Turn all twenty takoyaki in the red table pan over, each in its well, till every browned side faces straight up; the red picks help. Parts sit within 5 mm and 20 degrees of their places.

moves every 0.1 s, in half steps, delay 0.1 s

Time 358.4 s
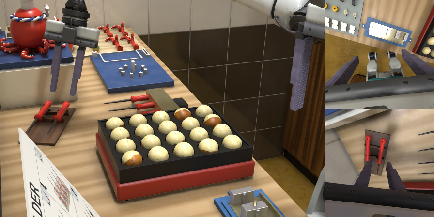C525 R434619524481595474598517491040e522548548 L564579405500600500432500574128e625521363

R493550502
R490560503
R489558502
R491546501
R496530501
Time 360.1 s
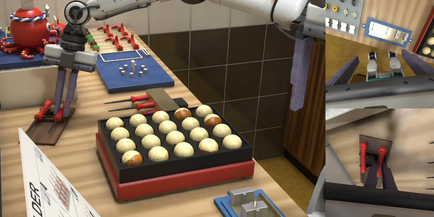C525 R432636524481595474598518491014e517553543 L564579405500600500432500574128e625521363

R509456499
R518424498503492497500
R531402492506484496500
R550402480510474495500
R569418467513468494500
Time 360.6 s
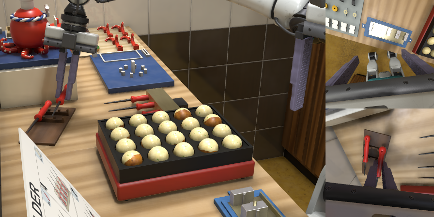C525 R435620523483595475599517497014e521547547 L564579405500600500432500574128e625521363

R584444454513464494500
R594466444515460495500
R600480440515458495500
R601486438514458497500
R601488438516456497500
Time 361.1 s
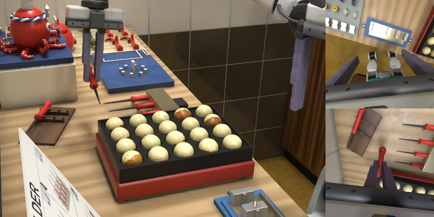C525 R458606510493598483594512533014e530540555 L564579405500600500432500574128e625521363

R601488438515456499500
R599488438515456501500
R596488439515456501500
R597490437515458501500
R596490434512462502500
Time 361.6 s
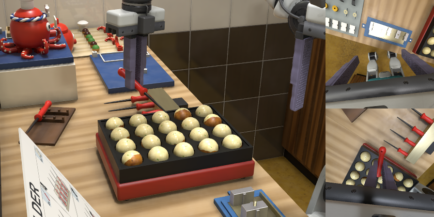C525 R484602493495600497572506569014e534532554 L564579405500600500432500574128e625521363

R596488434509464503500
R592488437509466505500
R578492449508472503500
R556494463504482499500
R531498479501492498500
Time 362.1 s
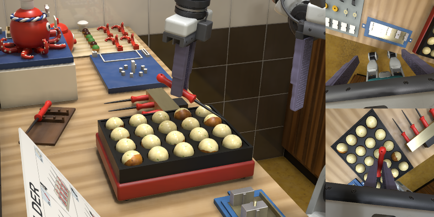C525 R508599477489599506546500589014e534519545 L564579405500600500432500574128e625521363

hold
hold
hold
R512522491
R523544483
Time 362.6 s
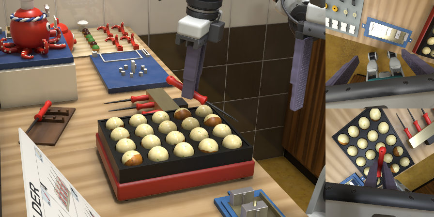C525 R512599474490599505543500590014e535518543 L564579405500600500432500574128e625521363

R526548482
R522542485
R511530493
R497518501
R487506508498500499500
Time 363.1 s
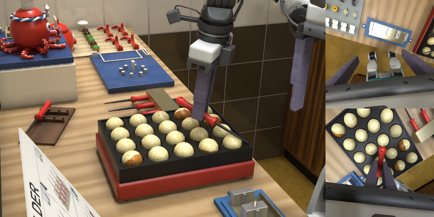C525 R518610470489599506543499590014e531516536 L564579405500600500432500574128e625521363

R476496513
R471490515
R471490515
R474492512
R477496511
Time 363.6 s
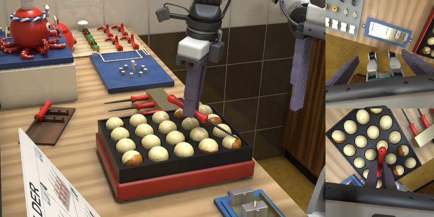C525 R512608473491599504543500590014e531520541 L564579405500600500432500574128e625521363

R479502512
R481508512
R483514511
R486516510
R488508509
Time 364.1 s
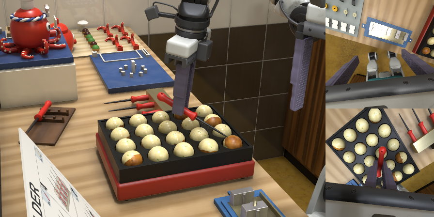C525 R507609476490599505543500590014e531522543 L564579405500600500432500574128e625521363

R483496505
R454484498
R427482491
R437500482
R464518476
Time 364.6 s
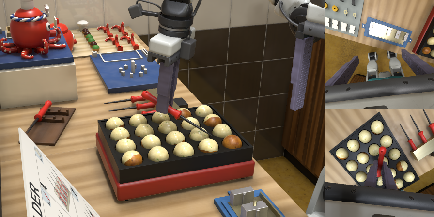C525 R497608476490599505543500590014e529523541 L564579405500600500432500574128e625521363

R490518481
R508508490
R514496497
R516488497
R521488495
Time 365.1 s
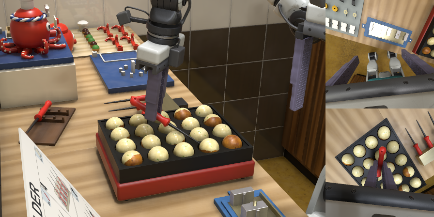C525 R493610472489599505543500590014e527521536 L564579405500600500432500574128e625521363

R524492492
R529498491
R526504492
R523510489
R526512488
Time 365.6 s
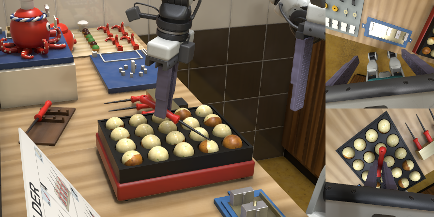C525 R499608470490599505543500590014e528520536 L564579405500600500432500574128e625521363

R527512489
R525510490
R517502493
R504490495
R480478497
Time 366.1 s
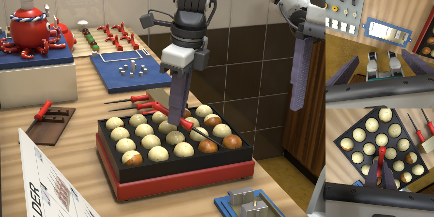C525 R505611468490599505543500590014e528518533 L564579405500600500432500574128e625521363

R454472498
R438484501500500500500
R428498506
R419502512
R419502513
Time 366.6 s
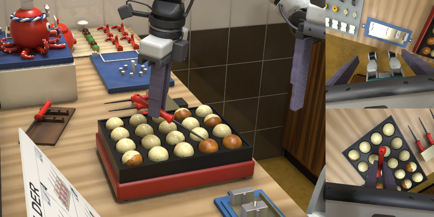C525 R492606468490599505543500590014e526519531 L564579405500600500432500574128e625521363

R440514506
R465528496
R490524492
R507510492
R513496494
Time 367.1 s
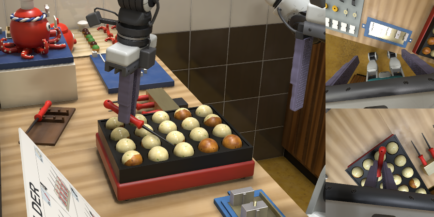C525 R479611469490599506543499590014e522522527 L564579405500600500432500574128e625521363

R515488493
R519488490
R523492489
R527498489
R525504490
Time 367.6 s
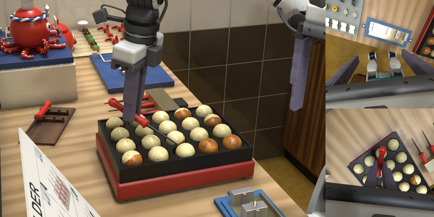C525 R482608467489599505543500590014e523521527 L564579405500600500432500574128e625521363

R523508489
R526512488
R527512489
R525512490
R515502493
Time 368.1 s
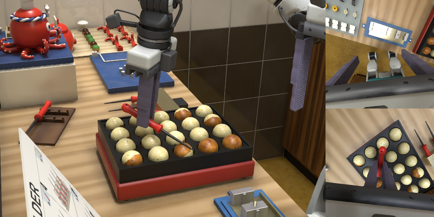C525 R490610463490599505543500590014e523519526 L564579405500600500432500574128e625521363

R503490497
R479478499
R455474501
R439484504
R431496509
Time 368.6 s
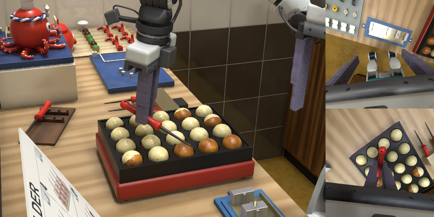C525 R487607462490599505543500590014e523519525 L564579405500600500432500574128e625521363

R421500514
R416502515
R439516506
R467530497
R492524493
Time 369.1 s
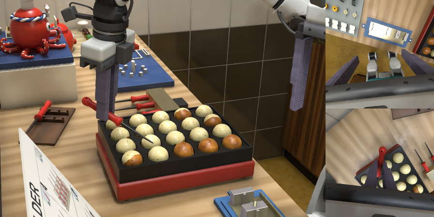C525 R467608465491599505543499590014e519524519 L564579405500600500432500574128e625521363

R509510493
R513496494
R515488493
R519488490
R524490487
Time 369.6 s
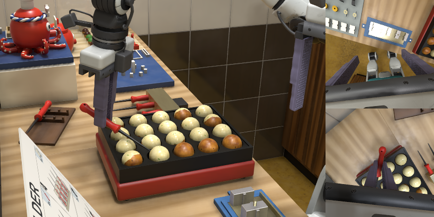C525 R467610464488599506543500590014e518523518 L564579405500600500432500574128e625521363

R526498486
R526504488
R523510489
R526512488
R527512489
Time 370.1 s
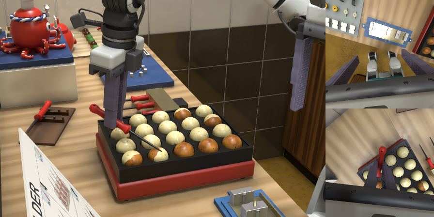C525 R473609460490599505543500590014e519522518 L564579405500600500432500574128e625521363

R525510490
R515502493
R508494496
R503492497
hold
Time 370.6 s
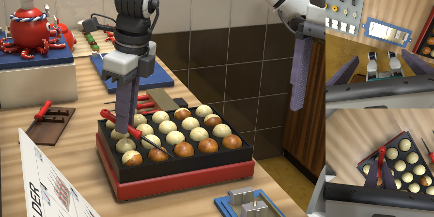C525 R479610458489599505543500590014e520520517 L564579405500600500432500574128e625521363

hold
hold
R470492494e487518493
R443486488501500503500e479526482
R436494494
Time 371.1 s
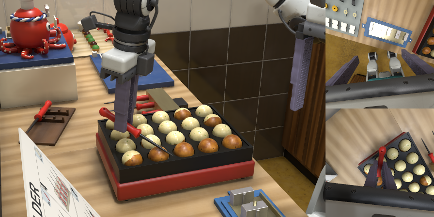C525 R476609457489599505543500590014e519522516 L564579405500600500432500574128e625521363

R442504503
R463512504
R483514500
R487504502
R481498506
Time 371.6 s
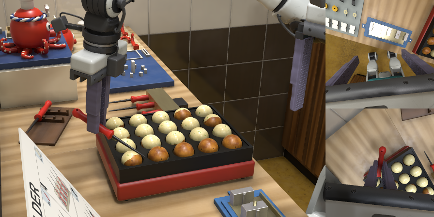C525 R464610457489599506543499590014e515526511 L564579405500600500432500574128e625521363

R480496510
R480494510
R482496508
R483498507
R483500507
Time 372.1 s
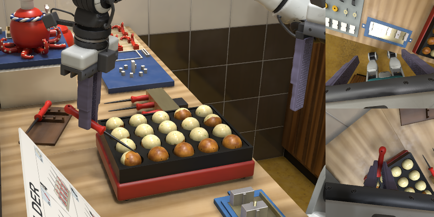C525 R460608459489599505543500590014e515527511 L564579405500600500432500574128e625521363

R481504506
R483508505
R484510503
R487504502
R494494504
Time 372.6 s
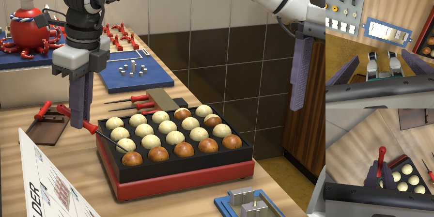C525 R455609460489599506543500590014e514529510 L564579405500600500432500574128e625521363

R511488517
R528492529
R536504525
R533514516
R516516510
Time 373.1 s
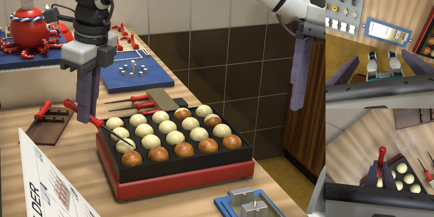C525 R459608465488599505543500590014e516527517 L564579405500600500432500574128e625521363

R500514506
R487504508
R476498515
R471494515
R469492515
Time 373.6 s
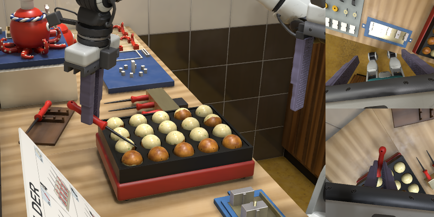C525 R459610467490599505543500590014e516528518 L564579405500600500432500574128e625521363

R472494513
R476498513
R478504513
R478510513
R481518512
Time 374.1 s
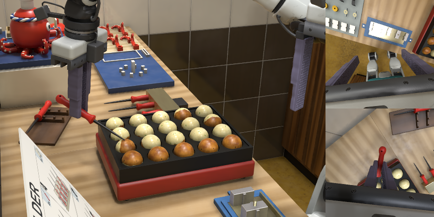C525 R453608470490599505543500590014e515529517 L564579405500600500432500574128e625521363

R486518510
R489510507
R491498507
R506484513
R522474521
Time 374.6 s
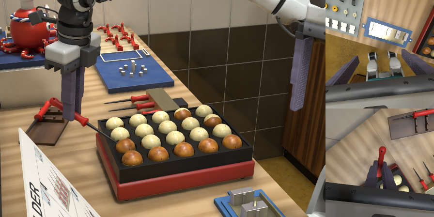C525 R449611473488599506543500590014e514531516 L564579405500600500432500574128e625521363

R539480516
R549494507
R547510504
R541518504
R529518502
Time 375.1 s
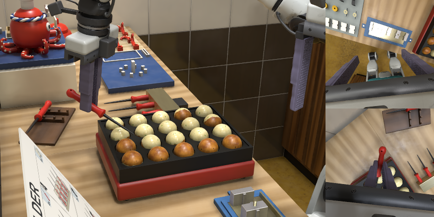C525 R459608476488599506543500590014e518528526 L564579405500600500432500574128e625521363

R518510498
R512500496e500506506
R515492495
R520492492
R521494488
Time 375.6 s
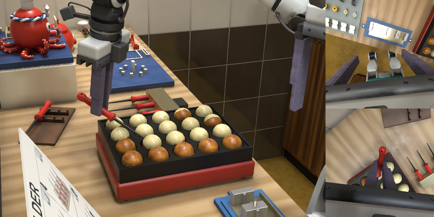C525 R464609476487599506543500590014e519529530 L563579405500600500432500574128e625521363

R521500488
R520506490
R520510490
R520512490
R519510490
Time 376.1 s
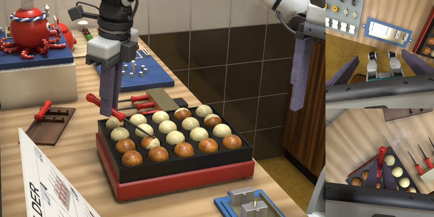C525 R470609474489599506543500590014e520528530 L564579405500600500432500574128e625521363

R519508490
R513502492
R511492498
R533488503
R556488509
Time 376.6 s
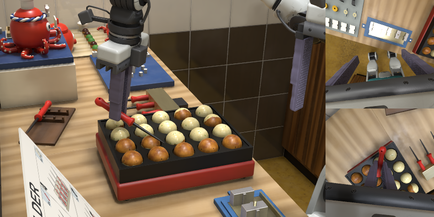C525 R474610471488599506543500590014e520527530 L564579405500600500432500574128e625521363

R560498515
R551508518
R526514516
R503514510
R488506509
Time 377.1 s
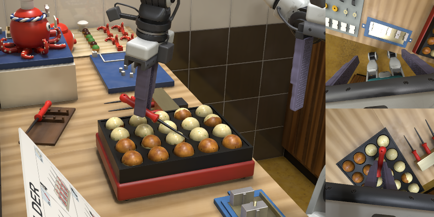C525 R487610475488599505543500590014e524528539 L564579405500600500432500574128e625521363

R477500511
R472494513
R472492513
R474494512
R477498511
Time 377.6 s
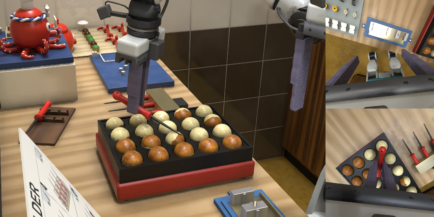C525 R482609477490599505543500590014e524529540 L564579405500600500432500574128e625521363

R479504512
R479508512
R481514510
R482516508
R487510506
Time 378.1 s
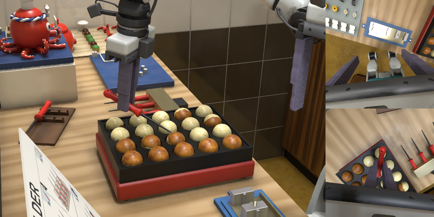C525 R478609480489599505543500590014e523530540 L564579405500600500432500574128e625521363

R492496506
R506478506
R521468507
R518478504
R506492502
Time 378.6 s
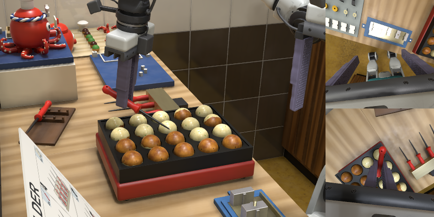C525 R478607482488599505543500590014e525530542 L564579405500600500432500574128e625521363

hold
hold
R521508506
R542516513501498503500
R546520514
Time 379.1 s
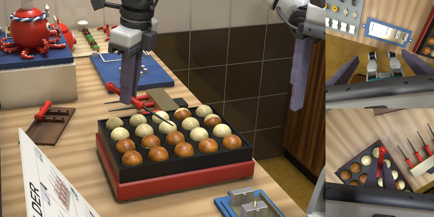C525 R480606483488599506543500590014e526530543 L564579405500600500432500574128e625521363

R538518512500500500500
R526514505
R518508498
R513498494
R515490493
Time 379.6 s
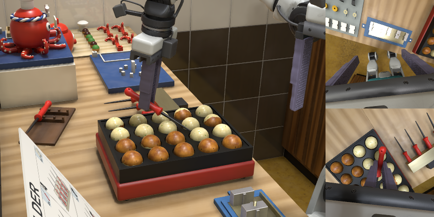C525 R489610485487599506542500591014e528535549 L564579405500600500432500574128e625521363

R518490492
R523494489
R523498489
R523506489
R521508488
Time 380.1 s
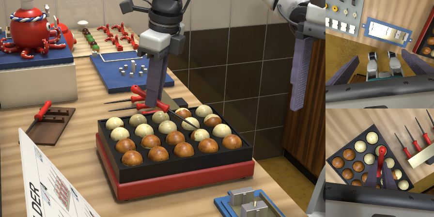C525 R493608483487599506542500591014e528533549 L564579405500600500432500574128e625521363

R521510488e496500494
R524512487
R523512489
R515502493
R504490501
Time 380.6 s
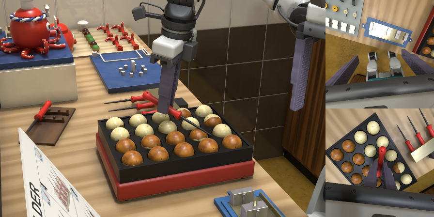C525 R499610480488599506542500591014e527532547 L564579405500600500432500574128e625521363

R477474528
R451466559
R436476573
R432494571
R450520552
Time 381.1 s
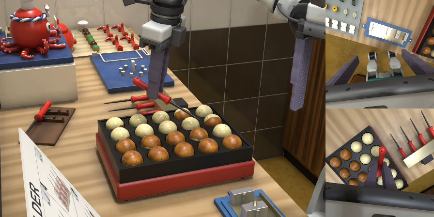C525 R494605488487599505542501591014e530541555 L564579405500600500432500574128e625521363

R473538533
R493530514
R506512500
R513498494
R515490493
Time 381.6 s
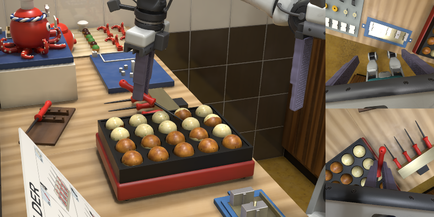C525 R485610497487599506542500591014e530549559 L564579405500600500432500574128e625521363

R520490492
R522494491
R523500489
R521506488
R521510488
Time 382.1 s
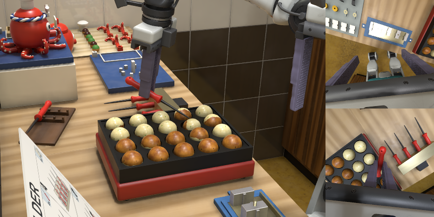C525 R489608495487599506542500591014e531548559 L564579405500600500432500574128e625521363

R524512487
R526510488
R523510489
R515502493
R501490496
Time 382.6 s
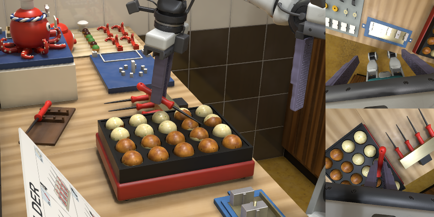C525 R496610492488599506542500591014e530548559 L564579405500600500432500574128e625521363

R465476498
R427470503
R407478516
R405492523
R424516511
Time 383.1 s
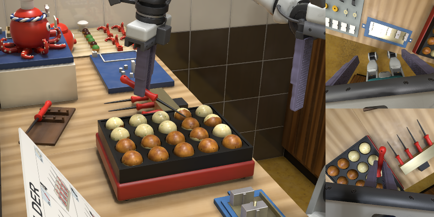C525 R483605493488599506542499591014e529541554 L564579405500600500432500574128e625521363

R448532490
R478528486
R501514490
R511498493
R513490492
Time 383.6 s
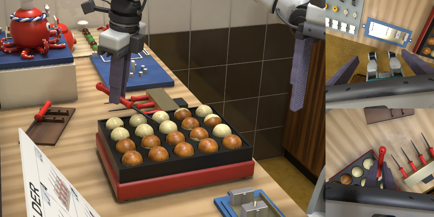C525 R472610493487599506542500591014e525538549 L564579405500600500432500574128e625521363

R519492490
R522494487
R524500487
R522506491
R522510493
